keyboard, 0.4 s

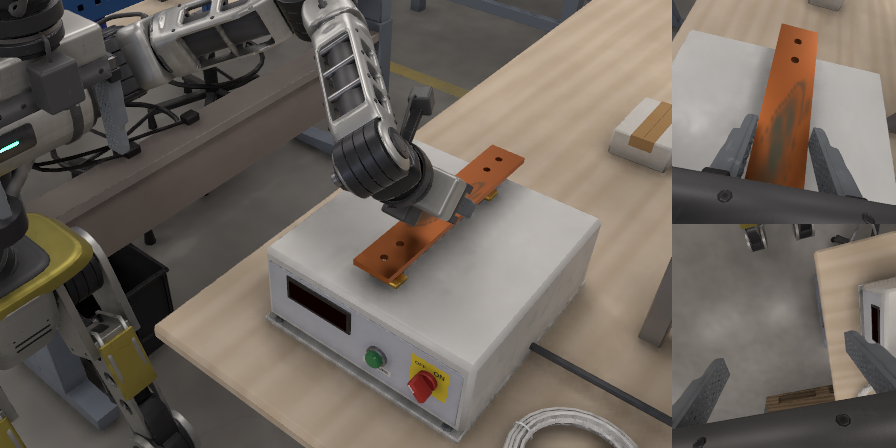R -237 372 512, 0 100 0, 63 0 77, 110. L 136 551 700, 48 67 56, 76 0 -65, 50. Camera 725, 0 65 76, 100 0 0

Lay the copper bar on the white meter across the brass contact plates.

L> a5 f4 s8 q1 x10
